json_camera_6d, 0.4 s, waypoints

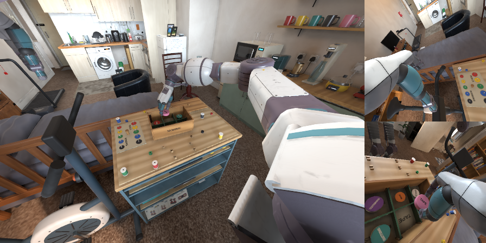R -120 -73 824, -15 70 70, -49 56 -67, 27, tips 22 26 153, 22 89 154, 9 56 78. L -491 -177 414, 0 76 65, 73 44 -52, 119, tips 22 14 152, 30 -130 154, 6 -130 154. Camera 622, 0 -77 -64
{"right": {"position": [-0.120, -0.073, 0.824], "rotation": [0.859, 0.442, -0.256, -0.489, 0.565, -0.665], "gripper": 0.027, "thumb": [0.022, 0.026, 0.153], "index": [0.022, 0.089, 0.154], "middle": [0.009, 0.056, 0.078]}, "left": {"position": [-0.491, -0.177, 0.414], "rotation": [0.682, -0.471, 0.560, 0.732, 0.442, -0.519], "gripper": 0.119, "thumb": [0.022, 0.014, 0.152], "index": [0.030, -0.130, 0.154], "middle": [0.006, -0.130, 0.154]}}

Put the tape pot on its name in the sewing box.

{"right": {"position": [-0.110, -0.092, 0.856], "rotation": [0.893, 0.403, -0.203, -0.424, 0.596, -0.682], "gripper": 0.012, "thumb": [0.022, 0.037, 0.151], "index": [0.024, 0.079, 0.152], "middle": [0.009, 0.056, 0.078]}, "left": {"position": [-0.491, -0.177, 0.413], "rotation": [0.682, -0.471, 0.559, 0.731, 0.439, -0.523], "gripper": 0.119, "thumb": [0.022, 0.014, 0.152], "index": [0.030, -0.130, 0.154], "middle": [0.006, -0.130, 0.154]}}
